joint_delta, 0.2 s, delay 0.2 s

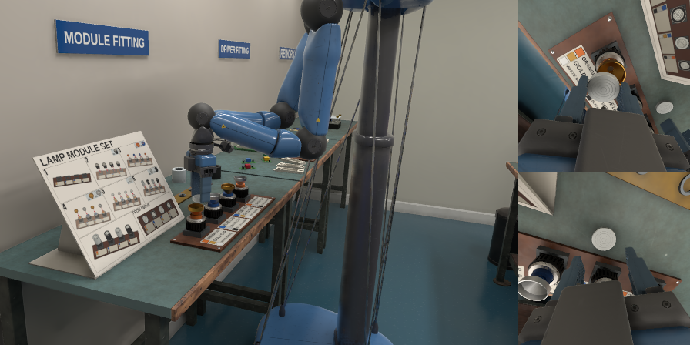R joints -41 18 78 0 -97 24, 432 94 887, 0 0 -100, 30 -95 0, 62. L joints 17 -5 114 0 -109 23, 386 312 926, 0 1 -100, 65 -76 0, 45. Torso joints 779. Base. Camera 94 1486 1314, 11 -96 -25, -99 -12 4

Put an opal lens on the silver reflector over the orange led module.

R501507417499579498500 L410472529505500567490 B500500500
